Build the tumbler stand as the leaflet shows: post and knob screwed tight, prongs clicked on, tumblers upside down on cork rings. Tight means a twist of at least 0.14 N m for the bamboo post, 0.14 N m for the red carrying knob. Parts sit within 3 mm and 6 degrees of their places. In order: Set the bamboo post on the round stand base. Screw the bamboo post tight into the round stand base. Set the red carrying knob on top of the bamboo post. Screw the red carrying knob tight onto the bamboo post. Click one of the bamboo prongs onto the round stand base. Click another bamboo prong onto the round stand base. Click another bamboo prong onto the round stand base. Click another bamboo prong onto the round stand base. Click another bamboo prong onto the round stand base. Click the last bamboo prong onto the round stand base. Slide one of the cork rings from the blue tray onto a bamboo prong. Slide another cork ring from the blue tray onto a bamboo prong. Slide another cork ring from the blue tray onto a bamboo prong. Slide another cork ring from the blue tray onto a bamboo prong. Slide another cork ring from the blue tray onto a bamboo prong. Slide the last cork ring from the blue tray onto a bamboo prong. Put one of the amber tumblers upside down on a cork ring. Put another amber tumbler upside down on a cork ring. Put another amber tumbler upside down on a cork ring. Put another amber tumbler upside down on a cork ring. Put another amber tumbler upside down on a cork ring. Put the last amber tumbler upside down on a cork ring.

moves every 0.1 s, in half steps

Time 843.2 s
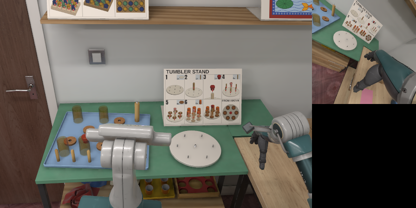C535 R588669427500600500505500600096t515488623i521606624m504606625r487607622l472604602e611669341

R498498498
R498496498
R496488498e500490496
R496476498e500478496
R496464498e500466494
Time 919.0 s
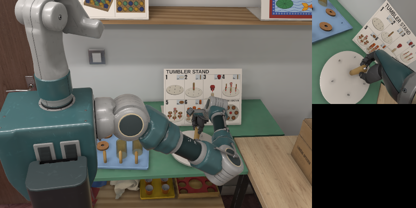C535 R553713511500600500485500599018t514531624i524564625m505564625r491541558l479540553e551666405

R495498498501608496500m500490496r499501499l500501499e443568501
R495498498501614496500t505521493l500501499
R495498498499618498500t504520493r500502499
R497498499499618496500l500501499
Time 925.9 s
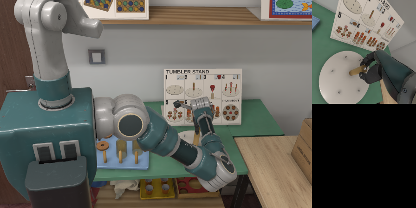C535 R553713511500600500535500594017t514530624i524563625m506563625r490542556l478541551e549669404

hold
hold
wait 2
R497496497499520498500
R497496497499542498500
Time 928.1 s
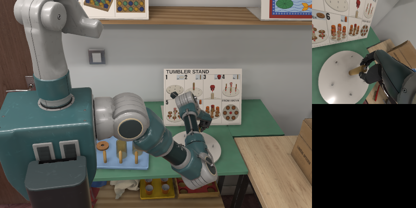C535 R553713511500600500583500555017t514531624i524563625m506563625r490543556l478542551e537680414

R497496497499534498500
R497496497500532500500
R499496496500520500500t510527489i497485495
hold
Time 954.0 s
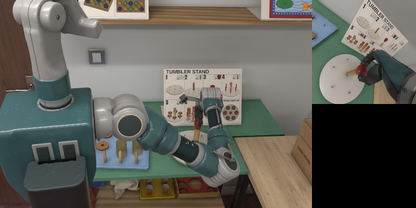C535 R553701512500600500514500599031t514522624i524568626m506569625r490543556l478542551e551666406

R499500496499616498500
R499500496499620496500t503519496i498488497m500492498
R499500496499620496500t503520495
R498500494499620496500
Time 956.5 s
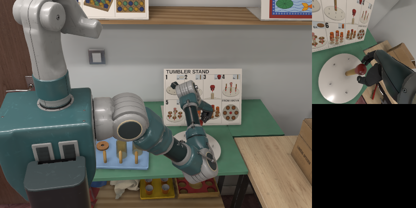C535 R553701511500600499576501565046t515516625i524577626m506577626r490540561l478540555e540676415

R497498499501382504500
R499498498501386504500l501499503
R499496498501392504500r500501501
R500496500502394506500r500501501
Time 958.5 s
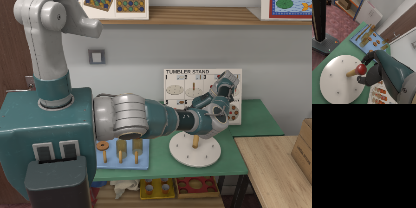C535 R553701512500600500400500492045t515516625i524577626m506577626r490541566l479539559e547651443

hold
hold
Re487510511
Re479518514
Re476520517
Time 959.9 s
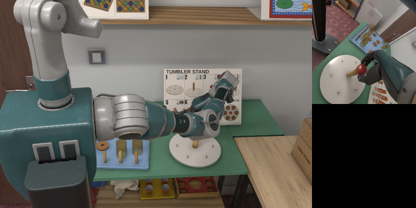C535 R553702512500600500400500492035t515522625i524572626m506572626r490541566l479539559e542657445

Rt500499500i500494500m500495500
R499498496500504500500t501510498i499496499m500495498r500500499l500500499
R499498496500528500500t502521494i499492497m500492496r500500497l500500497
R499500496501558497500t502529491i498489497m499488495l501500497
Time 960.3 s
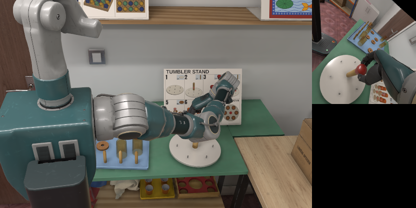C535 R553702512500600500400500505031t515524624i524570625m506570625r490540564l479539558e542658443

R498500494501586497500t502527492i498488497r500500497
R496498495501602497500t502526492i498487497m499487496r500500497l501501498
R496498495499610498500l500500498
R497500497499612498500r500500497l500500498
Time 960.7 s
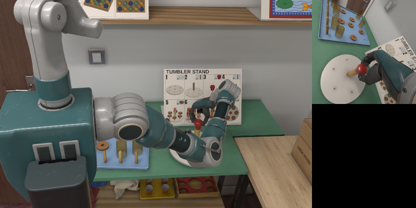C535 R553701511500600500428500570030t514525624i524570625m505570625r490540561l479540555e542670426

R497500497501612497500t503525492r500500497l500500498
R497498497501612496500e454558448
R497500497499612496500t503524493i499488497m500488496r500501497l500501498
R497500497499612496500t503523493l500501498
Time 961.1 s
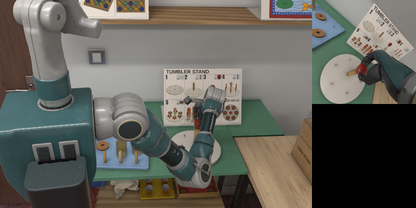C535 R553701511500600500499500600030t514525624i524570625m505570625r491541558l479540552e534682415

R497500497499612496500t503522493i498489497e432544511
R497500497499614496500t503521494m500489496r499501499l500501499
R495500498499614496500
R497498497499614496500
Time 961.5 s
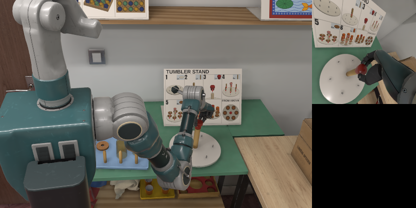C535 R553701511500600501571500570031t516524624i523570625m505570625r490542556l478541551e519690419

R497498497497612497500r500502499
R497498499497612497500t501522493i499488497
R497498499497612497500
R497498499499610496500e442466599
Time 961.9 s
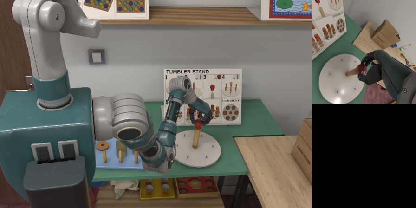C535 R553702511499600500600501498030t516524624i524570625m506570625r490543556l478541551e506689436

R497496499499596496500t501524493i498488497m500488496e433458598
R497496497499578498500e433456587
R497496497499544498500
R497496497499516498500
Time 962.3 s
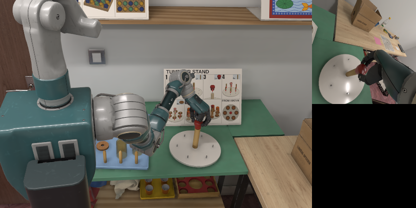C535 R553702511500600500589500454030t515525624i524570625m506570625r490543556l478541551e494682451

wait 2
Rt501518495i499491498m500491497
Rt500506499i500497499m500497499
Rt500499500i500501500m500501500
R499496496500496500500t500499500i500501500m500501500
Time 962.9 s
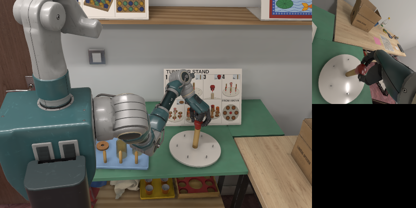C535 R553702511500600500589500454033t515523624i524571625m506571626r490543556l478541551e494682452

R499496496500472500500t500498500i500502500m500502500
R499496496501442502500t500498500i500502500m500502500
R497498497501414502500t500494500i500505500m500505500r500499501l500499501
R499500496501398502500r500499502l501498503
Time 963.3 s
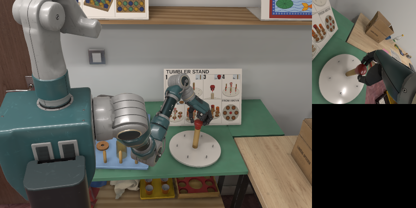C535 R553701511500600500600500498041t515519624i524575625m506575626r490543556l478541551e496687444

R499500496501390502500t500496500r500498506l501498505
R499498496501388502500m501501500r500499504
R499498498501388502500r500498506
R499498498501386502500r500499505l500500502
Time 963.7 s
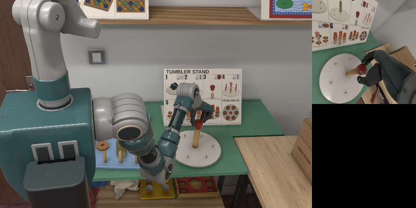C535 R553701511501600499572501569045t515517624i524577625m506577626r490541563l479539556e505693429

R499498498501386504500
R501498496501388504500l500500502
R501498496501388504500r500500501l500500502
R499498498502388506500
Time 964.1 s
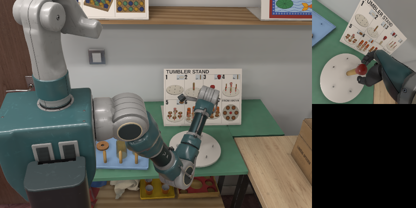C535 R553701511502600499500501600045t515516624i524577625m507577626r490540566l478539559e521689420

R499498498502388506500
R499498498502388506500
R499496498501388504500
R499496498501388504500e549424567
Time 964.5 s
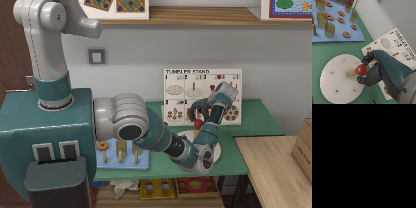C535 R553701511501600500428501570045t515516624i524577625m507577626r490540566l478539559e536677425

R499496496499388504500
R499496496499392504500
R501496496499406504500e518416576
R501496496501424502500e515424560
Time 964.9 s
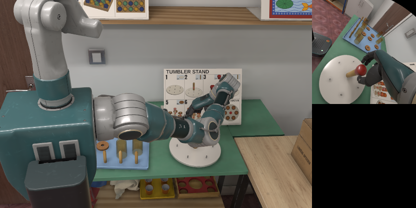C535 R553702512500600500400500505045t515516624i524577625m507577626r490540566l478539559e542661440

R502494493500456500500
R500496494500484500500
hold
hold
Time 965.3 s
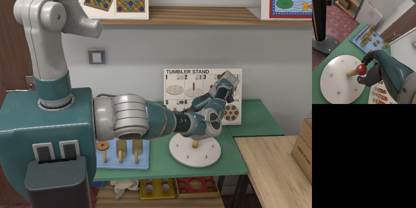C535 R553701512500600500400500492045t515516624i524577625m507577626r490540566l478539559e543656444

hold
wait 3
Rt500506500i500495500m500494499
R497500497t500510500i500490500e503490503
Rt500505500i500495500
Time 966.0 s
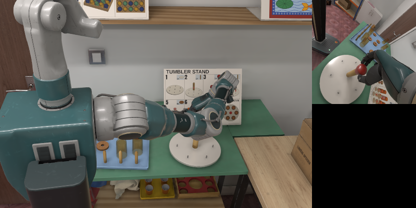C535 R553702512500600500400500492034t515522624i524571625m507572625r490540566l478539559e543655444

Rt500504500i500495500m500495500
Rt501500500i499499500m500501500
R496498495500504500500t501511498i499494499m500496499r500500499
R498498494500528500500t502521494i498489497m499492497r500500497l501500497e514506474
R499498496502558499500t503528491i498486496m499488496
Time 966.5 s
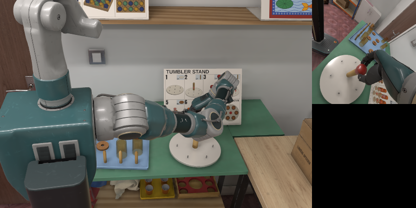C535 R553702512500600500400500499032t515523624i524570625m506570625r490540565l479539558e544656442

R498500494501584497500r500500497
R496498495501602497500i498485496m500488496r500500497l501501498
R496498495501610497500t503526492l501501498
R497500497501612497500r500500497l500501498e490554412
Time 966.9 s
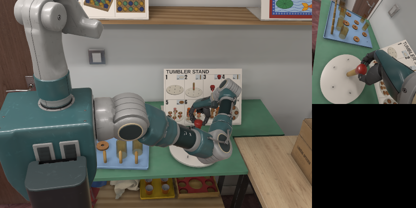C535 R553701511500600500421500562030t514524624i524570625m506570625r490540561l479540555e549664422

R497500497499612498500t503526492r500500497l500500498
R497500497499614496500e467552444
R497500497499614496500t504524493i498487497m500490497r500501497l500501498
R497500497501612496500t504523493e452550485
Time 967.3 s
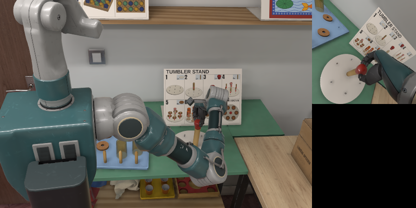C535 R553701511500600500490500599030t514524624i524570625m506570625r491540558l479540553e543675410

R497500497501612496500
R497500497499614496500t503522494r499501499l500501499e427552539
R497500497499614496500i498487497
R496498499497614497500
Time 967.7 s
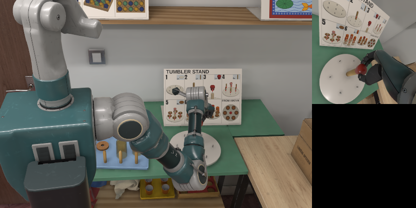C535 R553701511499600501564500577031t515524624i524570625m506570625r490542556l478542551e529685415

R496498499497612497500m499491497r500502499
R497498499497612497500t502521494i498488497
R497498497497614497500
R497498499497612497500m500492497
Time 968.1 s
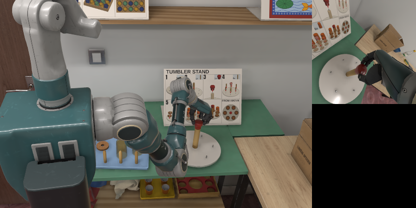C535 R553702511499600501600501508031t514524624i524570625m506569625r490543556l478542551e516687432

R496498499499598496500e431474599
R496496499499578496500e426472585
R495496498497544499500
R495498498498516501500t504523493
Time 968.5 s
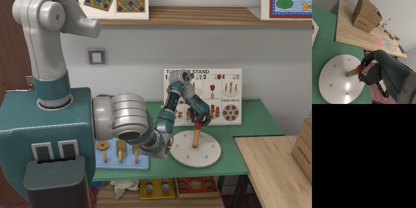C535 R553702511500600500589500454031t513524624i524570625m506570625r490543556l478542551e503682448

hold
hold
Rt504524493i498487497m500490497
Rt503524493
Rt502518495i499489497m500492497
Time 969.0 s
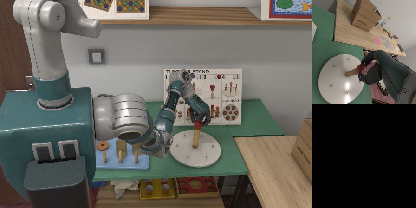C535 R553702511500600500589500454030t514524624i524570626m506570625r490543556l478542551e503682448

R497496499t501506499i500496499m500497499e491496510
Rt500499500i500501500m500501500e487496511
Rt500499500
R497496497500496500500t500498500i500502500m500502500
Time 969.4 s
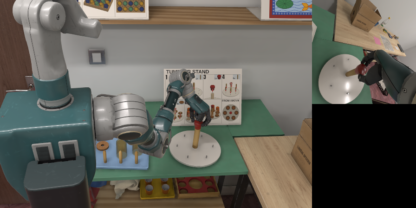C535 R553702511500600500589500454034t514523624i524572626m506571625r490543556l478542551e501682449

R499496496500472500500t500498500i500502500m500502500
R499498496500442500500t500494500i500505500m500505500r500499501l500499501
R499498496501414502500m500506500r500499502l500500503
R499498496501398502500t501496500i500503500m500503500r500498506l500499504
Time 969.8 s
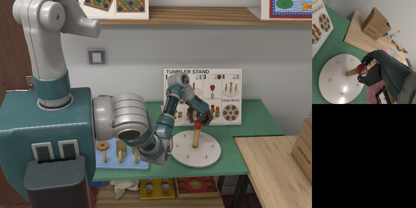C535 R553702511500600499599500488043t514518624i524576626m506576625r490542557l478541552e504687441

R501498496501390502500r500499504l501497504
R501498496501388502500r500499507l501498505e563514414
R499498496501386502500r500499505
R499498498501386504500m501500500
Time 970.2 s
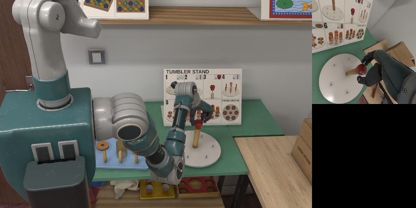C535 R553701511501600499578500562045t515517624i524577626m506577625r490541564l479539558e515690423

R499498498501386504500l500500502
R499498498501388504500r500500501
R499498496501388504500
R501498496502388506500
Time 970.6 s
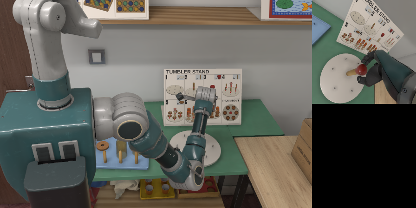C535 R553701511501600499509501600046t515517624i524577626m507577625r490540566l479539560e531684415

R501498497502388506500
R502496499502388506500e553440543
R499496498501388504500
R499496498501390504500
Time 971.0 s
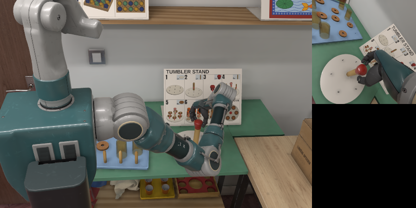C535 R553702511501600500435501576046t515517624i524577626m507577625r490540566l479539560e542673421

R499496498499404504500
R501496496499422504500
R500496494501454502500
hold
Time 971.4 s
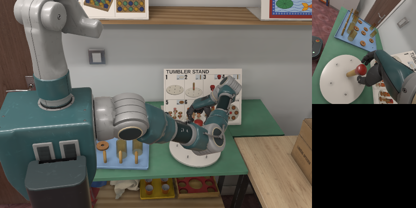C535 R553702512500600500405500531046t515517624i524577626m507577625r490540566l479539560e545662433

hold
hold
hold
hold
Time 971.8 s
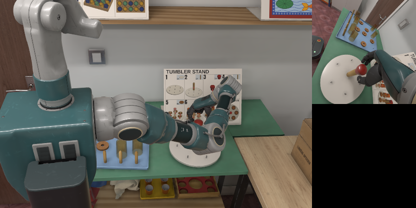C535 R553701511500600500405500530046t515517624i524577626m507577625r490540566l478539560e545662434

hold
R497498497
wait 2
Rt500506500i500494500m500494500
R497500497t500510500m500490500
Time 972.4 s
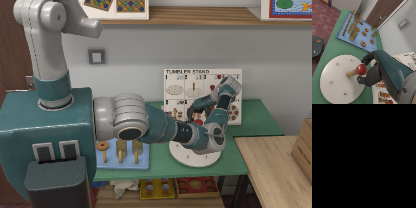C535 R553701511500600500405500530044t515517624i524576626m507576625r490540566l478539560e545662434

Rt500505500i500494500m500495500
Rt500504500i500494500m500495500
Rt500508498i499495499m499496498r500500499l500500499
R499500496500504500500t501518496i498491498m499491497r500500497l501500497
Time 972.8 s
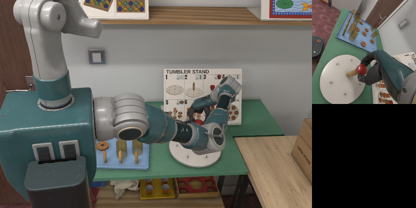C535 R553702512500600500405500530032t515523624i524570626m506570625r490540566l478539559e545662434

R499500496500528500500t502527491i498488496m499488495
R497498497499556498500t502518495i499492498m500492497r500500497
R497500497499584498500t502520495i499491498m500491497r500500497l501500497e488552436
R497500497501602497500t503522493i499490497m500490496
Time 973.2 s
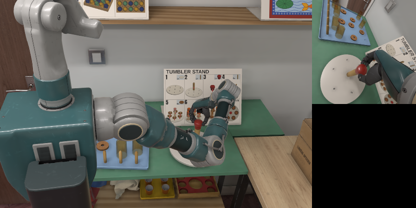C535 R553702511500600500427500569031t515524624i524569625m506569625r490540562l479539556e544669425

R497498497501610497500t503525492i498488497m500488496r500500497e465562432
R497498497501612496500r500500497l500500498
R497500497499612496500l500500498e450552467
R497498497499612498500r500501497
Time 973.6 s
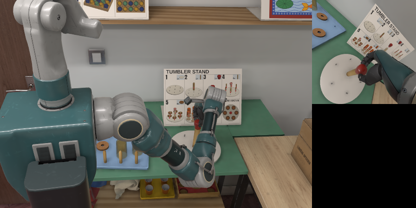C535 R553701511500600500497500600030t514524624i524570625m507570625r491540559l479539553e536681414

R497500497499612498500t503524493l500501498
R497500497499612496500e430540529
R497498497499612496500
R497498499499612496500t503522493i499489497m499489496r499501499l500501499
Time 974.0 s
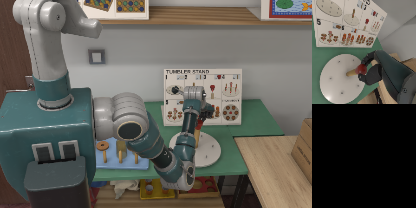C535 R553702511499600501569500572030t515524624i524570625m507570625r491541557l479540551e522689418

R497498499497612497500
R497498497497612497500t502521494r499502499
R497498499497612497500
R497498499497610497500e440470600
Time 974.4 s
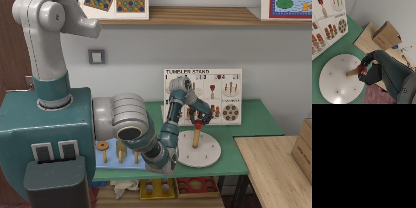C535 R553702511499600501600501501030t515524624i524569625m506570625r490543556l478541551e508689434

R497496499499598496500t502522493l500501500e429464599
R495496498499578496500e428460589
R495496498497544499500
Rt503524493i498488497m500488496
